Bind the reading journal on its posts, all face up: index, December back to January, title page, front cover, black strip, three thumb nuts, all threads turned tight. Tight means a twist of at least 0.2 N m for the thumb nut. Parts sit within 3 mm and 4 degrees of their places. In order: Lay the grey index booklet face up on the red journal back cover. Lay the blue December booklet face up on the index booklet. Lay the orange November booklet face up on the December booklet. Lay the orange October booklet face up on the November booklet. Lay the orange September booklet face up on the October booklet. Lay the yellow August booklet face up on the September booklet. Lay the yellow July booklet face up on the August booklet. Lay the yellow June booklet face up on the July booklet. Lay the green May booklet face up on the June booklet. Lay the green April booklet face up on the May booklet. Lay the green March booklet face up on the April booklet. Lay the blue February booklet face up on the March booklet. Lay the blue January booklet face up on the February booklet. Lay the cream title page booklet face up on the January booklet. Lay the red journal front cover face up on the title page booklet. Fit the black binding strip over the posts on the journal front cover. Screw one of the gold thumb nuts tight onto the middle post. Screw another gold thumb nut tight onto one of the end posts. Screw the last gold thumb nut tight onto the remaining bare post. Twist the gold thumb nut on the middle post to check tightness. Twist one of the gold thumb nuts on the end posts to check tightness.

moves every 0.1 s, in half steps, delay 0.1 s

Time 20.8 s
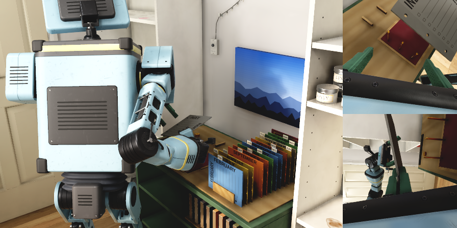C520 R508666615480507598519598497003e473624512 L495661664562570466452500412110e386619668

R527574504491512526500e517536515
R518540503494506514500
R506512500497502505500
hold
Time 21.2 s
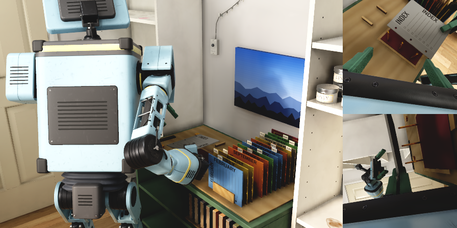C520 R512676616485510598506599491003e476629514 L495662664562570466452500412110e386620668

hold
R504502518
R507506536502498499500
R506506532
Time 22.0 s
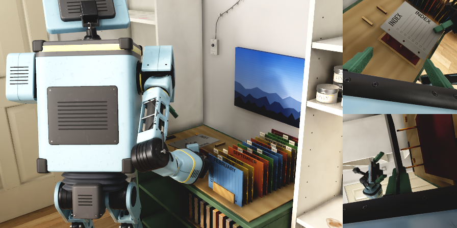C520 R513678622483510598506599491003e481633516 L495662664562570466452500412110e386620668

R501522502
R500514500
hold
hold
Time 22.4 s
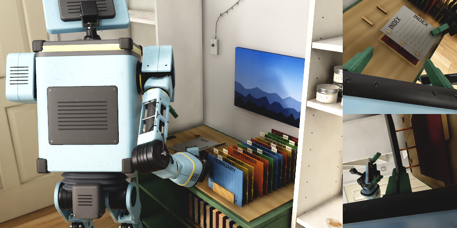C520 R513682622483510598506599491003e481635518 L495662664562570466452500412110e386620668

R498522501494500495500e495506506
R499540503489500493500e496510508
R501538502490500495500e504508505
R500526500492500496510
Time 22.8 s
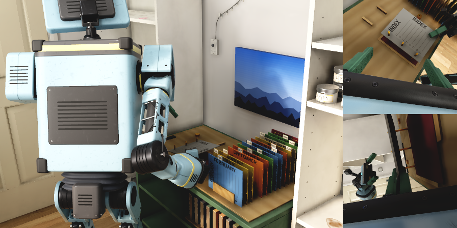C520 R513688622484516597509599486003e481636519 L495662664562570466452500412110e386620668

R500512500497500497509
hold
hold
R496498499500498500500
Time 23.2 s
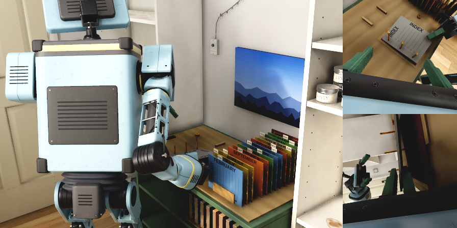C520 R513690622484517597511598484012e481637519 L495662664562570466452500412110e386620668

R477500488499486503500
R459500477497474505500
R448500468495468506500
R443496459497466505500
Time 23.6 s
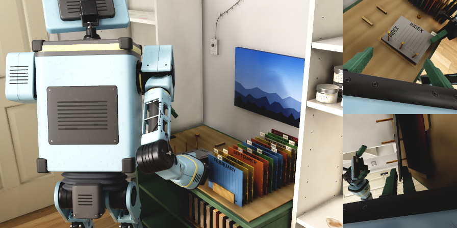C520 R506689618468519593511598484012e486633516 L495662664562570466452500412110e386620668

R440482442497468499500e510456472
R443462426499472492500e489436464
R461438416502470480500e497416459
R490420417504466473500e512404458
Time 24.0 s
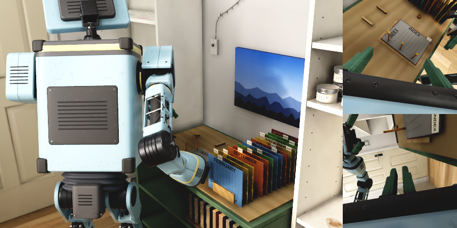C520 R494679600447523582524596488012e487620509 L495662664562570466452500412110e386620668

R517412421505464469500e504418472
R536414430506466465500e470450486
R559418441507468462500e463488497
R577426452506470460500e487520506
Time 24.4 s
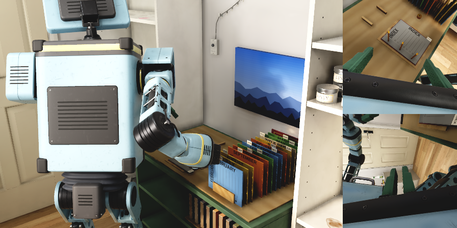C520 R502663587437535570548588499012e484608505 L495662664562570466452500412110e386620668

R596438465506472460500e519548513
R610448476504474461500e556540510
R618460488504476461500e590514505
R625470496506476458500e605498507
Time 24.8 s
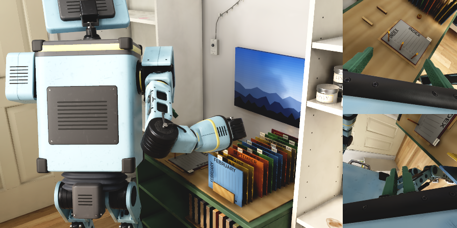C520 R528650580438554557573567515012e495613506 L495662664562570466452500412110e386620668

R628482506505478456500e603498514
R629492511503480455500e600502523
R631500517503480455500
R632506519503480455500
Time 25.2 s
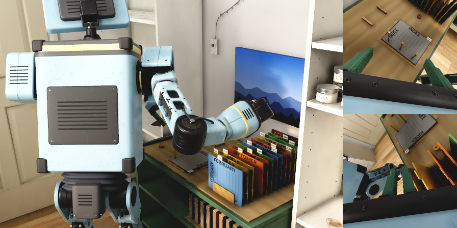C520 R552649582449570550586543528012e517613511 L495662664562570466452500412110e386620668

R630512520501478456500
R627518518499476456500
R620524514497474457500
R609528507496474459500
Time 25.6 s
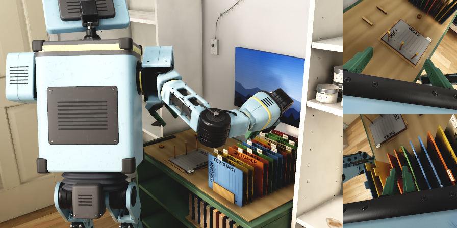C520 R581653586467585540588513546012e535611519 L495662664562570466452500412110e386620668

R587528502495476466500
R563524499498480473500
R535514497499490484500
hold
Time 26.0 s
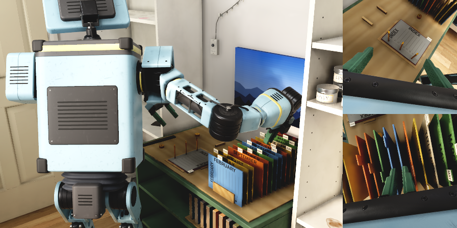C520 R593657585476591535583500556012e541610524 L495662664562570466452500412110e386620668

hold
R500500500500500500500
hold
R501504502
R500520500e494516502
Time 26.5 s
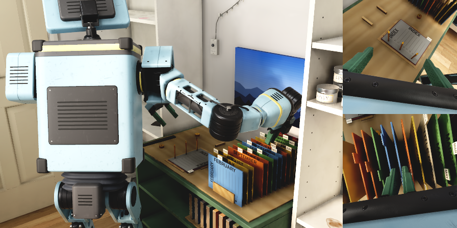C520 R593657586476591535583500556012e541610524 L495662664562570466452500412110e386620668

R500540500
R500558500
R502566499
R501554497
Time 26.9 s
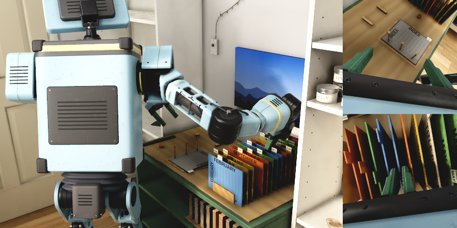C520 R592667586476591535583500556012e541615526 L495662664562570466452500412110e386620668

R500534500
R500518500
hold
hold
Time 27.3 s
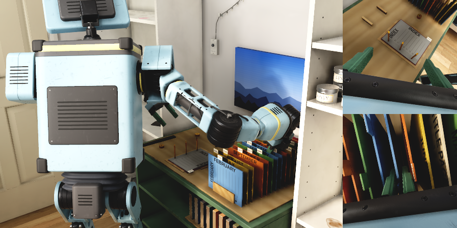C520 R593674586476591535583500556012e540616526 L495662664562570466452500412110e386620668

R500500500500500500488
hold
hold
hold
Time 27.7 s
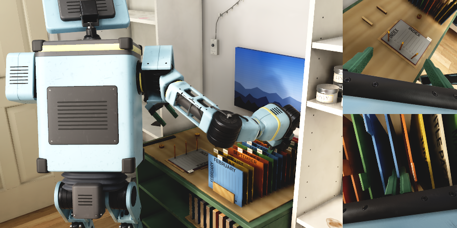C520 R593674585476591535583500556004e540616526 L495662664562570466452500412110e386620668

R495498506
R479498532
R463498556
R472498543
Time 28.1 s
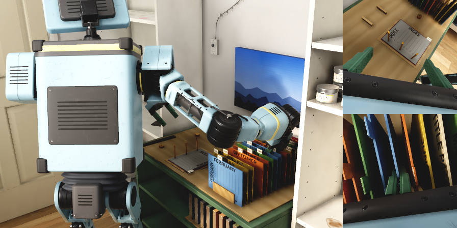C520 R590674590476591535583500556003e540617526 L495662664562570466452500412110e386620668

hold
hold
hold
R500500500
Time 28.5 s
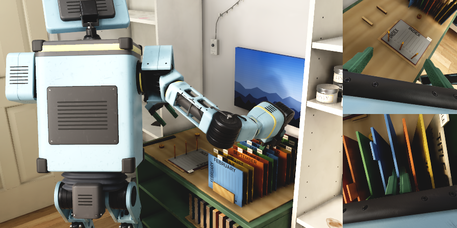C520 R587673593476591535583500556003e540617526 L495662664562570466452500412110e386620668

R501500502500500500510
R500500500500500500509
hold
hold
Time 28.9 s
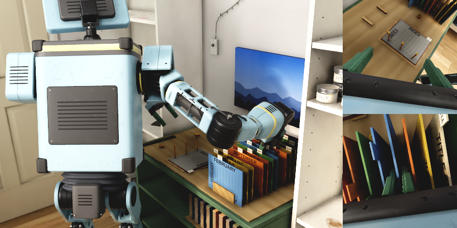C520 R587673594476591535583500556012e540617526 L495662664562570466452500412110e386620668

R503500495
R519500473
R535502451
R528502457
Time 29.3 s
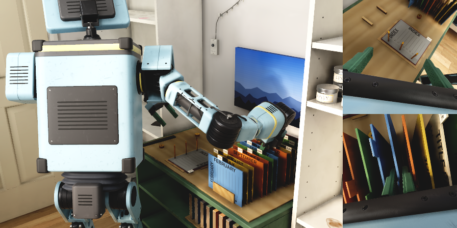C520 R591674588476591535583500556012e540616526 L495662664562570466452500412110e386620668

R513500481500500500488
hold
R500500500
hold
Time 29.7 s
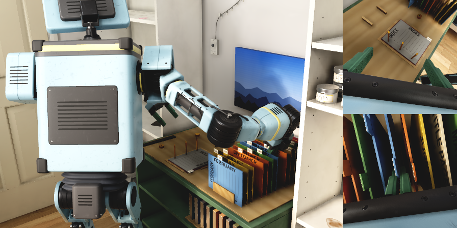C520 R593674586476591535583501556004e541616526 L495662664562570466452500412110e386620668

hold
Re501492497
Re507478496
Re508468493
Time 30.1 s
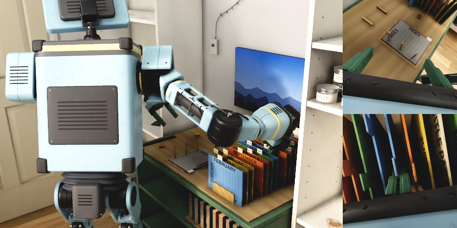C520 R593674586476591535583500556003e541614526 L495662664562570466452500412110e386620668

R501490502e508466493
R497466505
R492436513503500501500
R481408527510500505500
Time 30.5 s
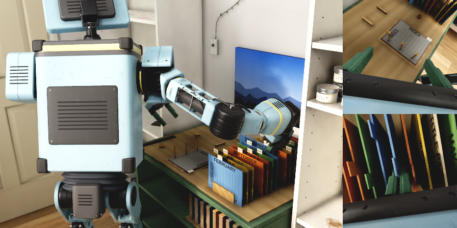C520 R592666587476590535583501556003e542607524 L495662664562570466452500412110e386620668

R474390544517502514500
R467390561520508523500
R462406573523514533500
R464426579526516536500
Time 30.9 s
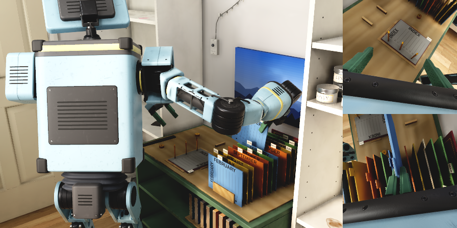C520 R585644599465580549585506552003e544605524 L495662664562570466452500412110e386620668

R466446578527518538500
R465464576523520539500
R459478568520520542500
R446486555516520543500
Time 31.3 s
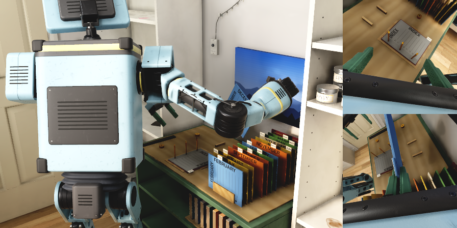C520 R575635617452555568587527540003e545610528 L495662664562570466452500412110e386620668

R432494543511520543500
R420498532509518543500
R410500522509520543500e441540473
R400506515508522544500e425536463
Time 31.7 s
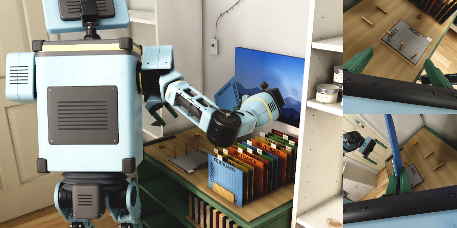C520 R557634623449533579580552530003e536618523 L495662664562570466452500412110e386620668

R393510507503522543500e412532461
R388514498501522544500
R386518492501522542500
R386524486496526539500
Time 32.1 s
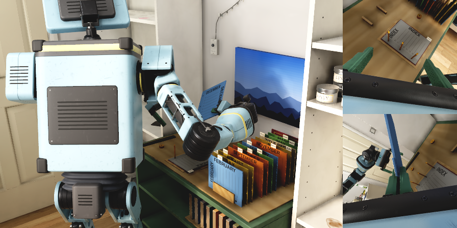C520 R536637623453518587565574519003e515623514 L495662664562570466452500412110e386620668

R393532481493528536500e370486466
R405540480493528536500e366484475
R420550479491528537500e372482486
R441564479491528537500
